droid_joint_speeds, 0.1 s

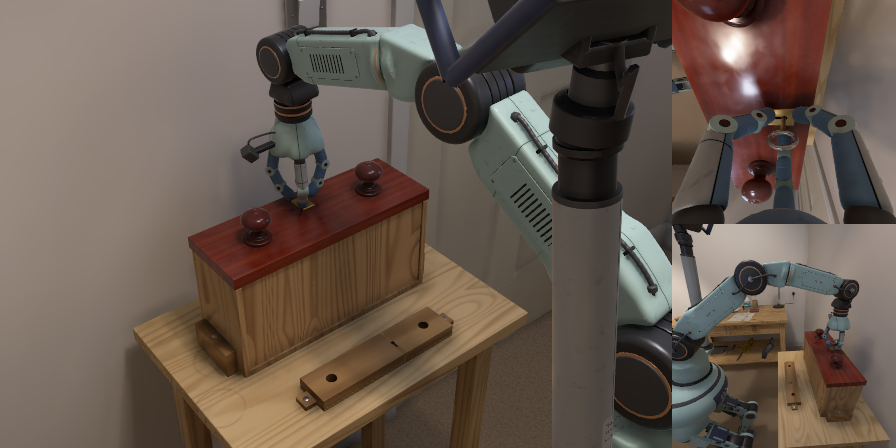R joints -5 38 57 -3 75 35, 607 43 950, -1 -4 -100, 88 -48 1, 24, tips 0 -20 147, 18 9 146, -17 10 147. Torso joints 193. Base. Camera -321 671 1673, 65 -49 -58, -61 -79 -1

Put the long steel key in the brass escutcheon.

[0.00, -0.01, -0.02, 0.00, 0.02, 0.00, 0.72, 0.000, -0.054, 0.000, 0.045, 0.029, 0.000, -0.049, 0.029, -0.001, 0.000, 0.000, 0.000, 0.00]
